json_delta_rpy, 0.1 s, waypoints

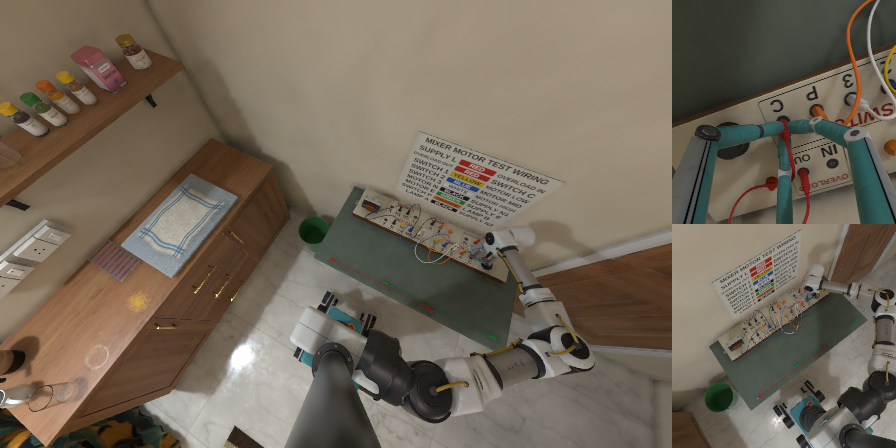R 633 -417 831, 6 0 -100, 76 64 5, 5, tips 0 -7 199, 7 6 199, -9 6 199. Base. Camera 51 21 1871, 37 20 -91, 46 -89 0

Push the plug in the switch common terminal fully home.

{"arm": {"position": {"x": -3.4, "y": -0.9, "z": -18.7}, "rotation": {"roll": 0.0, "pitch": 0.5, "yaw": 0.0}, "grip": 0.16, "thumb": {"thumb_x": 0.0, "thumb_y": 22.0, "thumb_z": -9.2}, "index": {"index_x": -27.5, "index_y": -17.6, "index_z": -14.7}, "middle": {"middle_x": 28.9, "middle_y": -17.4, "middle_z": -14.7}}, "base": {"forward": 0.0, "left": -0.6, "turn_left": 0.0}}
